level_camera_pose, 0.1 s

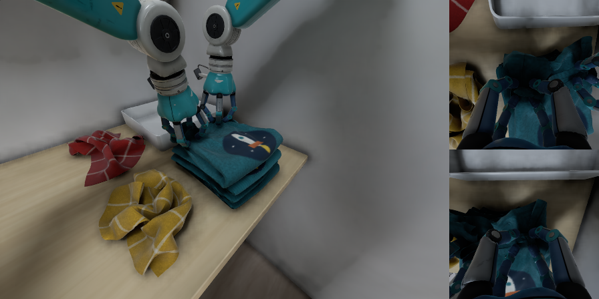R -19 204 437, -7 100 -2, 100 7 4, 25, tips 0 -19 123, 20 0 123, 0 20 123, -20 0 123. L -88 203 339, 6 96 26, 3 -26 96, 28, tips 0 21 123, 21 0 123, 0 -21 123, -21 0 123. Base. Head -28 36. Camera 1103, 0 59 81, 100 0 0
R495551359493600498600507504025t500500500i500500500m500500500r500500500 L478551335506596526503474596028t500500500i500500500m500500500r500500500 B500500500 E500500

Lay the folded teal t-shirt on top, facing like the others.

R495551360493600498600507504016t500506500i495500500m500495500r505500500 L478551335506596526503474596021t500495500i495500500m500504500r505500500
